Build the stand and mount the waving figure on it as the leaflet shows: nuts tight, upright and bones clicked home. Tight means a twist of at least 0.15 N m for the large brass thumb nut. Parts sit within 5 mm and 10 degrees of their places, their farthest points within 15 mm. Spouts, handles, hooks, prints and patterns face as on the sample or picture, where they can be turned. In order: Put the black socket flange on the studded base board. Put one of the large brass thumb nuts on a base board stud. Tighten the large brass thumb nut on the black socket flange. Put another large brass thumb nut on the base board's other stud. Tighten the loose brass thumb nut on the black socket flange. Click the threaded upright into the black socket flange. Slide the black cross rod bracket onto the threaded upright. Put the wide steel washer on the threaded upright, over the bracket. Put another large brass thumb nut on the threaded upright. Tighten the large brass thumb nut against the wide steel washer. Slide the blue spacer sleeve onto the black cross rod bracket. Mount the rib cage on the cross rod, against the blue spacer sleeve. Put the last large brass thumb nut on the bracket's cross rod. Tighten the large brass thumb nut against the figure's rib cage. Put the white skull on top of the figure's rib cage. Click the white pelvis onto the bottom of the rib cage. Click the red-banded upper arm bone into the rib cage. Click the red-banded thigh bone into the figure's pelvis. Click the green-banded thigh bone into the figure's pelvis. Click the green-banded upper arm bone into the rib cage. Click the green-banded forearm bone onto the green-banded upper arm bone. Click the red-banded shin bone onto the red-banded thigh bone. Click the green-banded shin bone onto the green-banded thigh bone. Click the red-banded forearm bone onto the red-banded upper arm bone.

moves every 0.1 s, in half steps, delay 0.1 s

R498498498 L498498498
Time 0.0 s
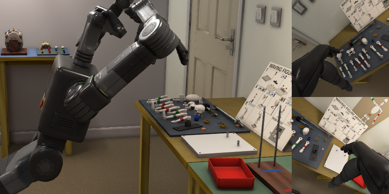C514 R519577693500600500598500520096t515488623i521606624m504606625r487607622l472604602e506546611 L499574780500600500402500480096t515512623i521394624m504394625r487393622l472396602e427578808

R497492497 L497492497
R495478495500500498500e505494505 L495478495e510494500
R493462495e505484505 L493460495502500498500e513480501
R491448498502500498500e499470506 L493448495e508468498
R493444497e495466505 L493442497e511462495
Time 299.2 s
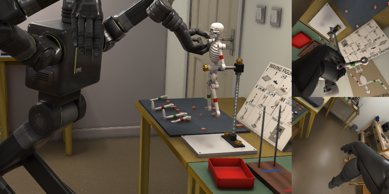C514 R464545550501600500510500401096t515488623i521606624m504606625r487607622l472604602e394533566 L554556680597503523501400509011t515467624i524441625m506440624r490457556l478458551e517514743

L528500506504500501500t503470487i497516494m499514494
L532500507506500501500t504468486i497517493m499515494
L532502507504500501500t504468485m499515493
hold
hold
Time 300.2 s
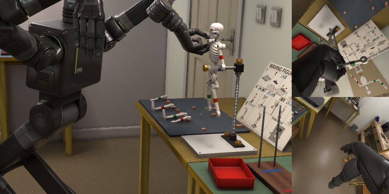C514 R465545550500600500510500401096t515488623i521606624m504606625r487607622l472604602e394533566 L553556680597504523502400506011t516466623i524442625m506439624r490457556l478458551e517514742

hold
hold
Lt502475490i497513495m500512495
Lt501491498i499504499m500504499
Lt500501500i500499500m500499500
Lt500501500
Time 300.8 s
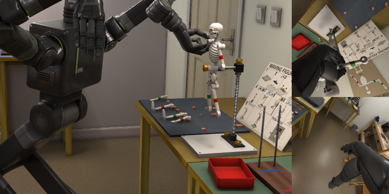C514 R465545550500600500510500401096t515488623i521606624m504606625r487607622l472604602e393533566 L553556680597503523502400506013t516467624i524440626m506439625r490457556l478458551e517514741

Lt500501499i500499499m500498499
L496500501500500500500t500501499i500498499m500498499
Lt500502500i500498500m500497500
Li500498500m500499500
L497498503t499504500i500495500m500498500r500501501l500501501
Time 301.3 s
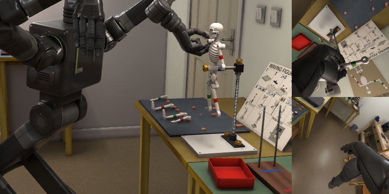C514 R465545550500600500510500401096t515488623i521606624m504606625r487607622l472604602e393533566 L553556680597503523502400506020t516471624i524437625m506436624r490457556l478458551e517514741

L482498502m500497501r501503503
L466500503497496503500t499503500i499496500r500502506l501502505e490488492
L459510519487488507500m500497501l501501503
L460522542480480513500r500500503l501502503
L465534565473474518500r500500502l500501504
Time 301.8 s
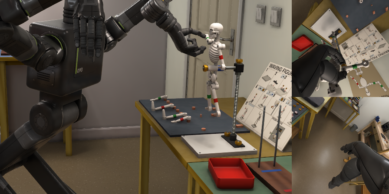C514 R465545550500600500510500401096t515488623i521606624m504606625r487607622l472604602e393533566 L546558682596508527505401512028t515475624i523432625m506432625r490460562l478460555e516513743

L473540582470470521500r500500502
L481544592470468521500r500500502
L488544597470466523500r500500502l501500502e503536600
L495544599470466523500r500500502e495544610
L500542600472468522500e486554616
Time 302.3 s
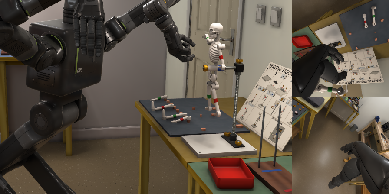C514 R465545550500600500510500401096t515488623i521606624m504606625r487607622l472604602e393533566 L540569702583532545515408537028t515475624i523432625m506431625r490460564l478461559e518519761

L502544604472468521500e478566622
L505542605474468520500
L505542605473468518500
L503546606473470518500
L499546607473470516500
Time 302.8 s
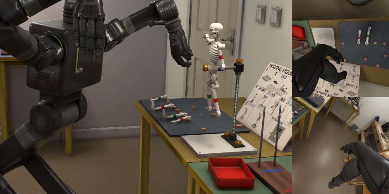C514 R465545550500600500510500401096t515488623i521606624m504606625r487607622l472604602e393533566 L540582732558561555516426565028t515475624i523432625m506431625r490460566l479461560e508542798

L497546607473470516500
L493548608474468514500
L491550608474468512500
L487550607474470512500
L485552610474470510500e392600538
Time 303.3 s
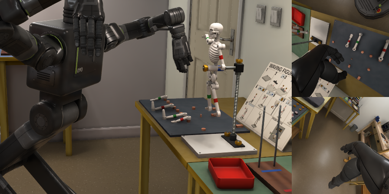C514 R465545550500600500510500401096t515488623i521606624m504606625r487607622l472604602e393533566 L538596759534580550504446584028t515475624i523432625m506431625r490460566l479461560e484567818

L483552608475470509500e396596523
L482554606475470509500e404590509
L482552604475470508500
L478556605475470508500
L476554606475470506500
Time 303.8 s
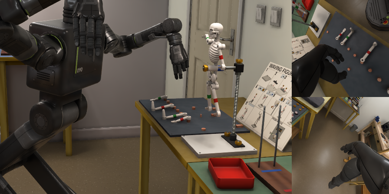C514 R465544550500600500510500401096t515488623i521606624m504606625r487607622l472604602e393533566 L533611787515592535483467593028t515475624i523432625m506431625r490460566l479461560e459589821

L476556604475470506500e435546486
L475558602475470506500e447544483
L474558598474470504500e457536483
L475556590476470503500e466528485
L478552577478472503500e479520488
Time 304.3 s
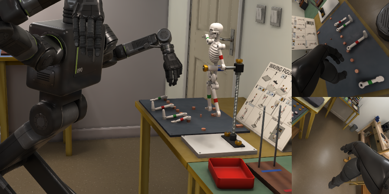C514 R465544550500600500510500401096t515488623i521606624m504606625r487607622l472604602e393533566 L526626813504599514459489591028t515475624i523432625m506431625r490460566l479461560e445599817

L483546561480476504500e488516490
L488540548484480503500e494512493
L492534530490486502500e497510495
L497530515e497510495
L500516502500498500500
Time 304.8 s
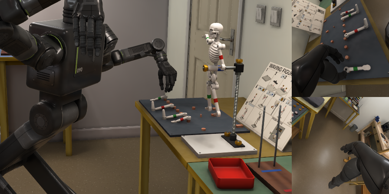C514 R465544550500600500510500401096t515488623i521606624m504606625r487607622l472604602e393533566 L522638826500600500444500583028t515475624i523432625m506431625r490460566l479461560e444602815

L502506498
L502498498
hold
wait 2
L503498497
L505498495
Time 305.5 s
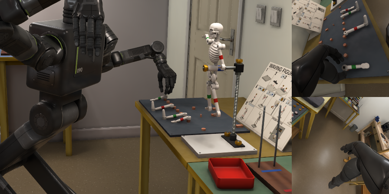C514 R465544550500600500510500401096t515488623i521606624m504606625r487607622l472604602e393533566 L522639826500600500443500582028t515475624i523432625m506431625r490460566l479461560e444602815

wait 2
L502498498
hold
L502502498
L504512499
L506522501t500499501i500501500m500501500
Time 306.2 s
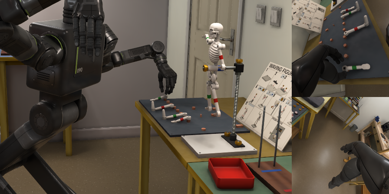C514 R465544550500600500510500401096t515488623i521606624m504606625r487607622l472604602e393533566 L522640825500600500444500583028t515475624i523432625m506431625r490460566l479461560e444603815

L506526501t500497500i500502500m500502499l500499499
L502524500t500499500i500501500m500501500
L500514498
hold
Ll500500501
